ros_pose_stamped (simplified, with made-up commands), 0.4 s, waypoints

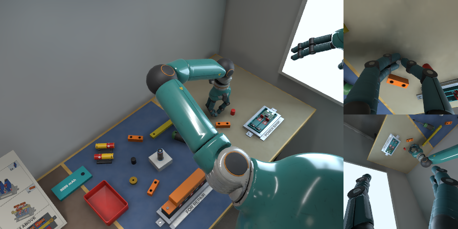R 363 -11 1237, 40 26 -88, -2 96 27, 126, tips 0 -75 146, 12 74 147, -12 74 147. L 523 222 822, -1 0 -100, 42 -91 0, 1, tips 0 9 145, 12 -9 147, -12 -11 146. Base. Camera -329 355 1766, 66 4 -75, 7 -100 0
right_pose: {position: {x: 0.3633, y: -0.0111, z: 1.2368}, orientation: {x: 0.016, y: 0.969, z: 0.136, w: 0.205}}
right_gripper: {position: 0.1261}
right_thumb: {thumb_x: 0.0000, thumb_y: -0.0749, thumb_z: 0.1456}
right_index: {index_x: 0.0115, index_y: 0.0736, index_z: 0.1467}
right_middle: {middle_x: -0.0115, middle_y: 0.0736, middle_z: 0.1467}
left_pose: {position: {x: 0.5234, y: 0.2220, z: 0.8221}, orientation: {x: -0.976, y: -0.217, z: 0.003, w: 0.000}}
left_gripper: {position: 0.0013}
left_thumb: {thumb_x: 0.0000, thumb_y: 0.0087, thumb_z: 0.1452}
left_index: {index_x: 0.0115, index_y: -0.0087, index_z: 0.1468}
left_middle: {middle_x: -0.0115, middle_y: -0.0106, middle_z: 0.1463}
base: {forward: 0.0000, left: 0.0000, turn_left: 0.000}

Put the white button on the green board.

right_pose: {position: {x: 0.3640, y: -0.0118, z: 1.2370}, orientation: {x: 0.016, y: 0.969, z: 0.136, w: 0.205}}
left_pose: {position: {x: 0.5234, y: 0.2220, z: 0.8241}, orientation: {x: -0.977, y: -0.214, z: 0.003, w: 0.000}}
left_gripper: {position: 0.0000}
left_thumb: {thumb_x: 0.0000, thumb_y: 0.0067, thumb_z: 0.1444}
left_index: {index_x: 0.0115, index_y: -0.0057, index_z: 0.1448}
left_middle: {middle_x: -0.0115, middle_y: -0.0077, middle_z: 0.1462}
base: {forward: 0.0002, left: 0.0000, turn_left: 0.000}
